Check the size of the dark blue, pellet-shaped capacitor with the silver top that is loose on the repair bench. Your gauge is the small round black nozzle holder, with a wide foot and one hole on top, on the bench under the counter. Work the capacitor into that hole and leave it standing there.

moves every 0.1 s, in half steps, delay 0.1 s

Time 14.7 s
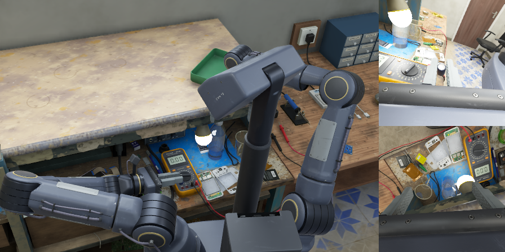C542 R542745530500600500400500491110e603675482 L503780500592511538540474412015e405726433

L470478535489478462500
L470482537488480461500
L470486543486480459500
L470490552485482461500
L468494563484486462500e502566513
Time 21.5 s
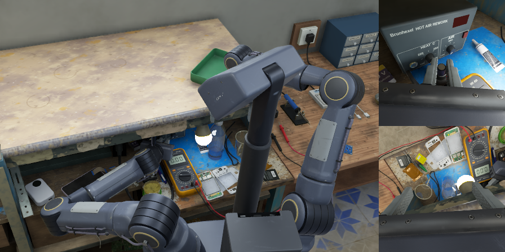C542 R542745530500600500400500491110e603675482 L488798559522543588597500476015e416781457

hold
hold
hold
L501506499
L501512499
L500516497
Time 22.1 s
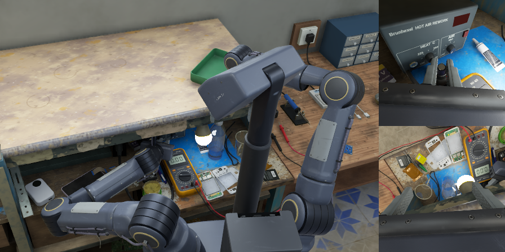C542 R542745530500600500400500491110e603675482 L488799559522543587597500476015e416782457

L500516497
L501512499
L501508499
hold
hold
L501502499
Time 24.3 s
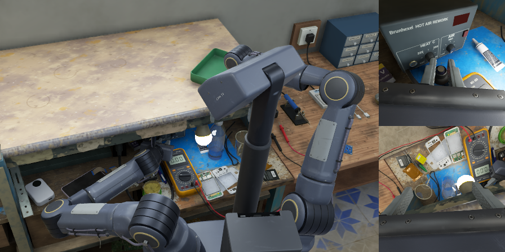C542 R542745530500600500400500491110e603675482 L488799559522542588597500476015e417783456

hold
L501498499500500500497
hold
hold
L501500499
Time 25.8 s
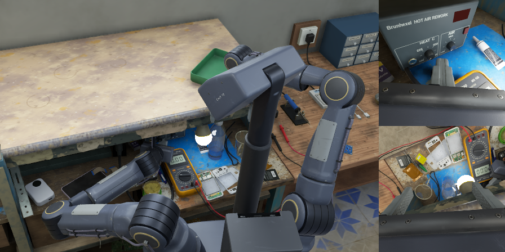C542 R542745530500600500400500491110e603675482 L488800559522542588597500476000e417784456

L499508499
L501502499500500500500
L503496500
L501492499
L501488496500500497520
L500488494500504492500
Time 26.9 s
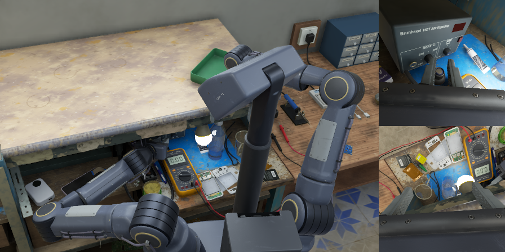C542 R542745530500600500400500491110e603675482 L487795557538535586592481467020e413779450

L498474482506516464500
L501474479505516466500
L501474476506516467500
L501474470503516467500
L502472466503518467500
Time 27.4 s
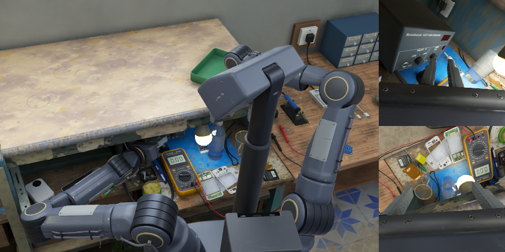C542 R542745530500600500400500491110e603675482 L486788552558515580576456453020e407770443

L503472462503518467500
L503472459503516467500
L503470456503516467511
L503472456502516469500
L505476463502512474522
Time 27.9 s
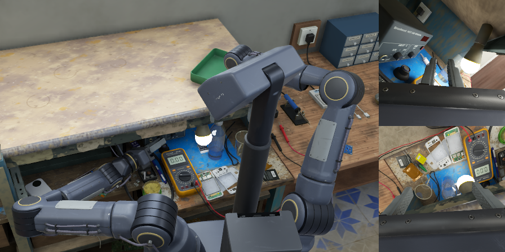C542 R542745530500600500400500491110e603675482 L487781541571493570551437442020e404758439

L504482473502508483500
L502488483501506490500
hold
hold
hold
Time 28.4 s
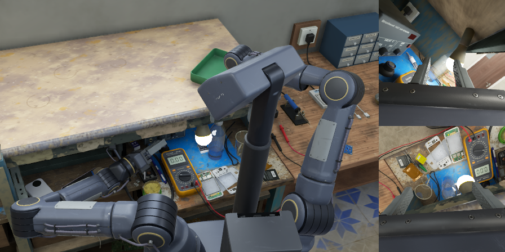C542 R542745530500600500400500491110e603675482 L487778536574484566540432439042e404757437

hold
L501498499
hold
hold
hold
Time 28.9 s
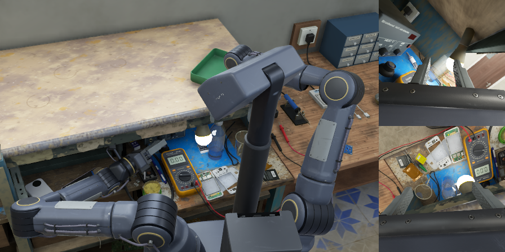C542 R542745530500600500400500491110e603675482 L487778536574484566540432439042e404757437

hold
hold
hold
hold
hold
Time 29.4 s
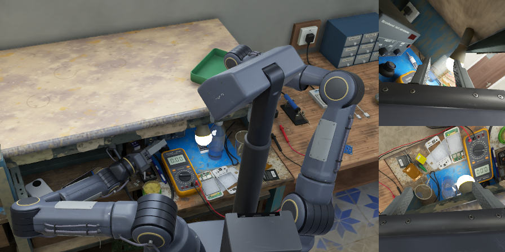C542 R542745530500600500400500491110e603675482 L487778536574484566540432439042e404757437

done
